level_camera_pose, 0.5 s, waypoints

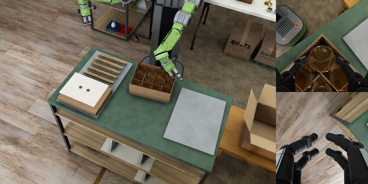R -358 1335 1693, 0 100 0, 39 0 -92, 15, tips 19 -15 146, 18 15 147, -18 15 146, -18 -15 147. L 280 1363 1222, 40 89 21, 48 0 -88, 126, tips 18 98 131, 18 -104 128, -18 -34 148, -18 34 148. Base. Camera 1482, 3 79 61, 100 -3 0
R411834673500600500539500408015t500500500i500500500m500500500r500500500 L570841556540589521548500412126t500500500i500500500m500500500r500500500 B500500500

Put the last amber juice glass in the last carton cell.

R410834673500600500539500408015m500501500 L570844556m500516497r500484497
